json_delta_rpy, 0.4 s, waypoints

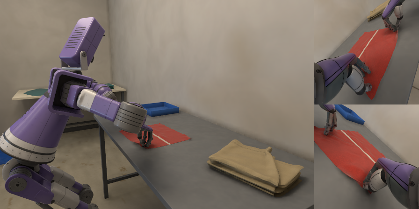R 405 -150 815, 0 0 -100, 94 33 0, 0, tips 13 40 124, 17 50 125, 3 49 125, -12 47 122. L 393 113 826, -2 2 -100, -86 51 3, 29, tips 12 -25 123, 25 -69 129, 1 -70 128, -13 -67 122. Base. Camera -15 -1122 1273, 45 87 -22, 89 -46 -1

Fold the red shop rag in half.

{"right": {"position": {"x": -0.1, "y": -0.7, "z": -2.3}, "rotation": {"roll": -0.1, "pitch": 0.0, "yaw": 0.0}, "thumb": {"thumb_x": 4.3, "thumb_y": 20.7, "thumb_z": -8.2}, "index": {"index_x": 2.3, "index_y": -13.3, "index_z": -5.2}, "middle": {"middle_x": 1.1, "middle_y": -5.6, "middle_z": -2.8}, "ring": {"ring_x": 0.0, "ring_y": 0.2, "ring_z": 0.0}}, "left": {"position": {"x": 2.9, "y": 0.2, "z": 0.2}, "rotation": {"roll": -0.5, "pitch": -0.6, "yaw": 0.0}, "grip": 0.46, "thumb": {"thumb_x": 1.4, "thumb_y": 7.7, "thumb_z": 0.9}, "index": {"index_x": -2.8, "index_y": -7.4, "index_z": -2.7}, "middle": {"middle_x": 0.9, "middle_y": -6.1, "middle_z": -1.3}, "ring": {"ring_x": -0.1, "ring_y": -8.5, "ring_z": -0.5}}, "base": {"forward": 0.1, "left": 0.0, "turn_left": 0.0}}
